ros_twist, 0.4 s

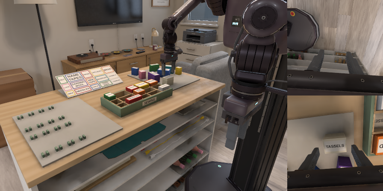R 204 -466 94, 0 0 -100, 93 37 0, 75. L 389 298 167, 0 0 -100, 91 41 0, 51. Base. Camera 737 601 467, -30 -86 -41, -94 33 0

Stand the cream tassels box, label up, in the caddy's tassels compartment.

right_twist: {linear: {x: -0.001, y: 0.001, z: -0.047}, angular: {x: 0.00, y: 0.00, z: 0.00}}
right_gripper: {position: 0.075}
left_twist: {linear: {x: 0.000, y: 0.000, z: 0.000}, angular: {x: 0.00, y: 0.00, z: 0.00}}
left_gripper: {position: 0.051}
cmd_vel: {linear: {x: 0.000, y: 0.000}, angular: {z: 0.000}}
